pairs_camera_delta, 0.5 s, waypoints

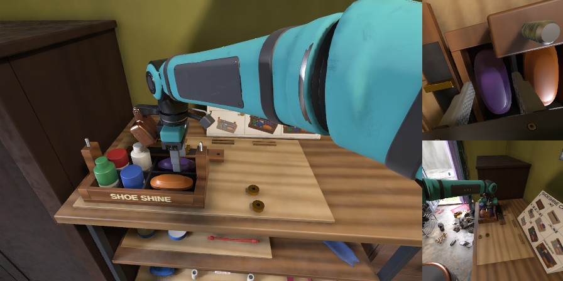R -86 52 592, 1 83 56, -8 56 -83, 54. Camera 1245, -1 -83 -55

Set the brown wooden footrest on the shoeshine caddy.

position x=-5 y=-50 z=-13 rotation rx=+0.3 ry=+28.7 rz=+19.1
